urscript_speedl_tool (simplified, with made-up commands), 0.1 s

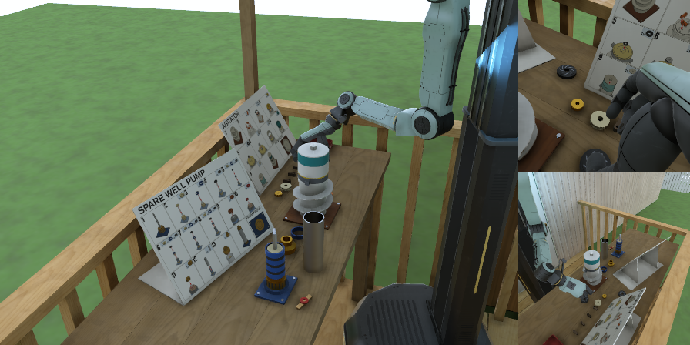R 147 894 1596, -10 92 -39, -97 0 26, 33, tips 21 20 133, 21 92 134, 8 52 90, -13 48 80. Base. Camera 994, -2 50 87, 100 4 0

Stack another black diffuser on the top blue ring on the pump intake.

speedl(in_tool([-0.073, 0.001, 0.161, 0.00, 0.00, 0.00]), a=5)
rq_move(183)
set_thumb([0.000, 0.000, 0.000])
set_index([0.000, 0.000, 0.000])
set_middle([0.000, 0.000, 0.000])
set_ring([0.000, 0.000, 0.000])
set_base([0.000, 0.000, 0.00])
